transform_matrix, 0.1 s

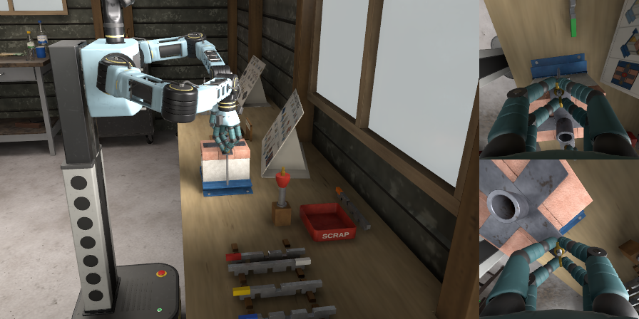R 422 -167 174, 0 0 -100, 75 -66 0, 0, tips 18 -9 131, 19 5 130, -19 9 132, -19 -5 130. L 420 9 174, 1 0 -100, 99 -12 1, 0, tips 18 4 129, 19 -11 130, -19 -4 130, -19 10 130. Base. Camera 274 -1536 677, 13 92 -37, 99 -14 0
right matrix: 0.656 0.755 0.003 0.422 0.755 -0.656 0.000 -0.167 0.002 0.002 -1.000 0.174; gripper: 0.000; thumb: 0.018 -0.009 0.131; index: 0.019 0.005 0.130; middle: -0.019 0.009 0.132; ring: -0.019 -0.005 0.130
left matrix: 0.121 0.993 0.012 0.420 0.993 -0.121 0.001 0.009 0.003 0.012 -1.000 0.174; gripper: 0.000; thumb: 0.018 0.004 0.129; index: 0.019 -0.011 0.130; middle: -0.019 -0.004 0.130; ring: -0.019 0.010 0.130
base: 0.000 0.000 0.000

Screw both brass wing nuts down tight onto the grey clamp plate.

right matrix: 0.755 0.656 0.002 0.420 0.656 -0.755 0.000 -0.167 0.002 0.001 -1.000 0.175; thumb: 0.019 0.008 0.121; index: 0.019 -0.017 0.117; middle: -0.019 -0.019 0.115; ring: -0.019 0.015 0.118
left matrix: 0.258 0.966 0.011 0.419 0.966 -0.258 0.000 0.008 0.003 0.011 -1.000 0.175; thumb: 0.018 -0.009 0.121; index: 0.019 0.014 0.116; middle: -0.019 0.018 0.116; ring: -0.019 -0.014 0.116
